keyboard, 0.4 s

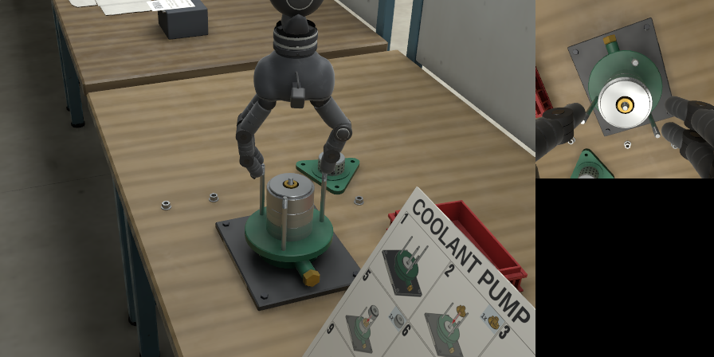R 43 573 940, 1 100 1, -100 0 3, 83, tips 0 -54 177, 15 52 178, -15 52 178. Base. Camera 752, 1 54 84, 100 -1 0

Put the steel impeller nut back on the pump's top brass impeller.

> a12 r14 w8 x20 thumb 0 11 -8 index 0 -11 -9 middle 0 -11 -8
